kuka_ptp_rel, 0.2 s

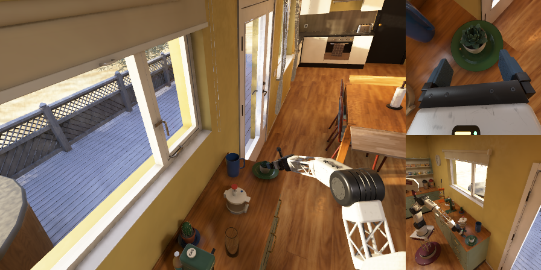R joints 15 5 33 89 76 16 91, 940 -196 1039, 77 7 -63, 10 -100 0, 94. Camera -95 564 2142, 81 -20 -55, -30 -95 -10

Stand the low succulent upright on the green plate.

PTP_REL {A1 0.36, A2 -0.67, A3 -3.18, A4 2.62, A5 -3.74, A6 0.65, A7 3.69}
